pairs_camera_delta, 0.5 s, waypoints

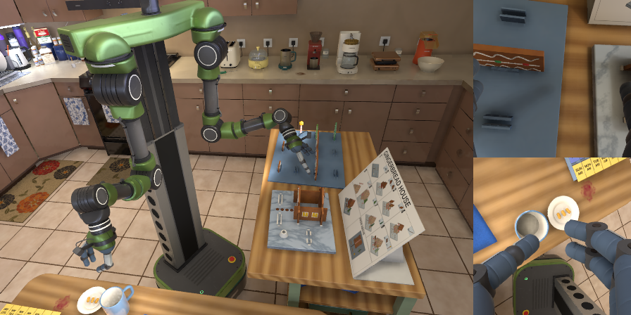R -443 334 937, -38 81 45, -82 -52 24, 23, tips 0 -21 145, 12 20 147, -12 20 147. L 328 18 1360, 62 70 34, -21 57 -79, 126, tips 0 75 145, 12 -74 147, -12 -73 147. Base. Camera 942, -6 -82 -57

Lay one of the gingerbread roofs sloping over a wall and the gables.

R: position x=+0 y=+0 z=+0 grip=+1 thumb thumb_x=+0 thumb_y=+0 thumb_z=+0 index index_x=+0 index_y=+0 index_z=+0 middle middle_x=+0 middle_y=+0 middle_z=+0 | L: position x=+38 y=-92 z=+195 rotation rx=-7.0 ry=+18.8 rz=-23.6 thumb thumb_x=+0 thumb_y=+0 thumb_z=+1 index index_x=+0 index_y=+0 index_z=+0 middle middle_x=+0 middle_y=+0 middle_z=+0 | base forward=+0 left=+0 turn_left=+0.0
